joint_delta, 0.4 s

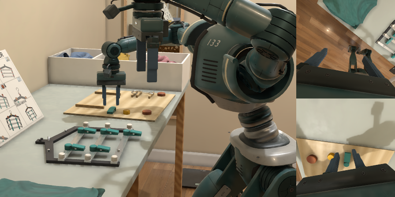R joints 61 93 -71 109 88 -80 -70, 346 -476 63, 0 0 -100, 100 -7 0, 39. L joints 145 63 -115 103 -61 109 -140, 371 330 346, 0 0 -100, 0 -100 0, 110. Torso joints 346. Base. Camera 585 1377 556, -20 -95 -25, -98 20 2

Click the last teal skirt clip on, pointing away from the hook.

R483542494425529524540500 B500500500
